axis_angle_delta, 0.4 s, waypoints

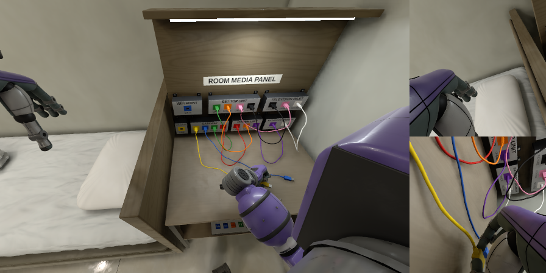R 245 -378 826, -49 -48 -73, 65 -75 5, 4, tips 18 33 107, 19 59 109, 7 44 63, -10 42 56. L 468 152 1187, 0 0 -100, -100 0 0, 96, tips 15 12 123, 21 -106 124, 4 -106 125, -13 -107 122. Base. Head -27 46. Camera 130 -36 1377, 62 -31 -72, -45 -89 0

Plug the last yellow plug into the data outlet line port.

right position: 6.7 5.0 0.8; rotation: -0.03 -0.05 1.00 17.7; gripper: 0.0; thumb: 0.2 1.9 -1.2; index: 0.5 -2.0 -1.4; middle: 0.0 0.1 -0.1; ring: 0.0 0.1 -0.1
left position: 0.0 0.0 0.0
